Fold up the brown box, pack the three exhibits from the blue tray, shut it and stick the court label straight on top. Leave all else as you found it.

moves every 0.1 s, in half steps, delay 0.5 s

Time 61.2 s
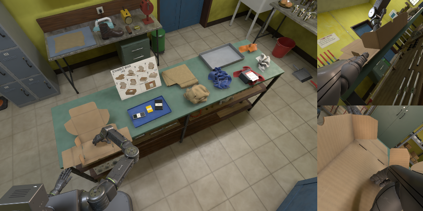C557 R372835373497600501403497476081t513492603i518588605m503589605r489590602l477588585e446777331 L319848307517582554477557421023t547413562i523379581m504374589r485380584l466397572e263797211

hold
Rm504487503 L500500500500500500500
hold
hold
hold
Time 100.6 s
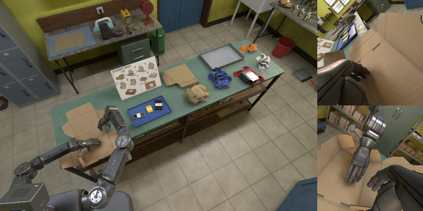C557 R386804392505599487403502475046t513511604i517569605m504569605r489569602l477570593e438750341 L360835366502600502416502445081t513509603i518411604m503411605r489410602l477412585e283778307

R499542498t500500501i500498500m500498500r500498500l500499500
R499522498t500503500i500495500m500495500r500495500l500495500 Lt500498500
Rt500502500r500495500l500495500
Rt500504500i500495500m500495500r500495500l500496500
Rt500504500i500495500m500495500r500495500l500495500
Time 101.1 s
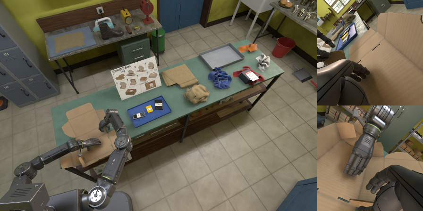C557 R384816394504600492403501474032t513517604i517562605m504562605r489562602l477567592e435756342 L360835366502600502416502445081t513508603i518411604m503411605r489410602l477412585e283778307

Rt500503500i500495500m500495500r500495500l500495500
Rt500504500i500495500m500495500r500495500l500495500
Ri500495500m500495500r500495500l500495500
Rt500504500i500495500m500495500r500495500l500495500
Rt500499500i500495500m500495500r500500499l500494500
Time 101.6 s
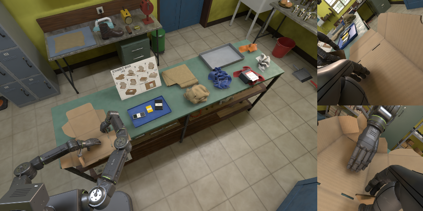C557 R384822394504600492403502474023t513522604i517556605m504558605r490555602l477559592e434759342 L360835365502600502416503445081t513508603i518411604m504410605r489410602l477412585e283778307

Ri500495500m500495500r500501499l500499500 Lm500511502
Ri500495500m500495500
Ri500496500m500495500
Rt501511497i500495498m500499499l500498499
Rt502523492i499490495m500497497r500498500
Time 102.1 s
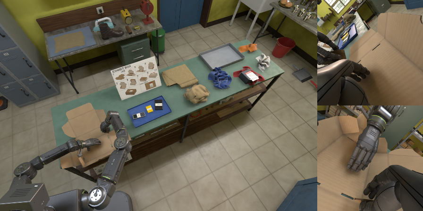C557 R384822394504600492403502474011t513525605i517549605m504550605r489549603l477552592e434759342 L360835365502600502416503445081t513508603i518411604m504410605r489410602l477412585e283778307

Rt504532485i499486491m500494495r501497499l500497499
Rt504528487i499489494m500491495r501496499l501496499
R501500497502502499500i499488494m501490495r501495498
R501504484511510503500e545488488
R503510467521516510500e585486472
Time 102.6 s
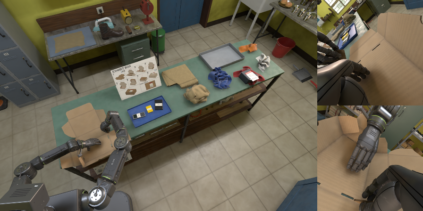C557 R384822394504600492403502474005t512525604i517542605m504544605r489550602l477552592e434759342 L360835365502600502416503445081t513508603i518411604m503410605r489410602l477412585e283778307

R503516453528520515500 Lm501511501
R502524447530522518500
R498530449528526519500
R491534453527528522500 Lm501511502
R483536462525532523500t506526487r500498499l498497499
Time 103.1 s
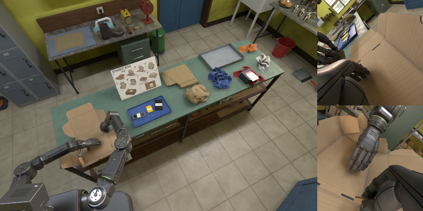C557 R384822393503600494403502475000t512530603i518538604m505544604r490549602l477552592e436759341 L360835365502600502416503446081t513508603i518411604m503410605r489410602l477412585e283778307

R476536467521532523500
R479530477515526520500
R484528486507518514500t506525488i498486492m498493497r500499500l498498500
R489526492 Lm501511503
R495526496t506524489i498484491l500499500 Lt501498500
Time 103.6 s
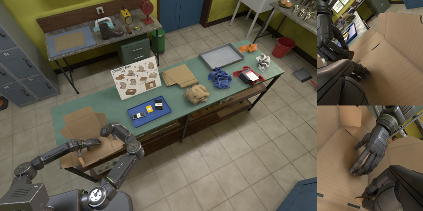C557 R383826384493598516401494490000t511530603i518539604m506543604r490548601l478551591e456758332 L360835365501600502416502445081t513508603i518411604m503410604r489410602l477412585e283777307

Lm501512503
Rt506522489i499482489
R500512500
hold
hold
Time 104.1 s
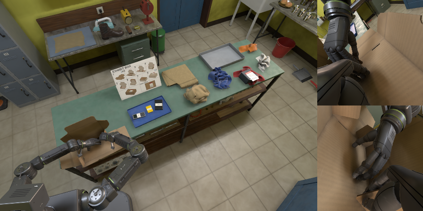C557 R379832380485594529402482506000t512532602i517541605m504543604r490547600l476549591e460760328 L360835365501600502416502445081t513508603i518411604m503410605r489410602l477412585e283777307

hold
Lt502499501m502513503
Rt505521490
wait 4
Lm501512502
hold
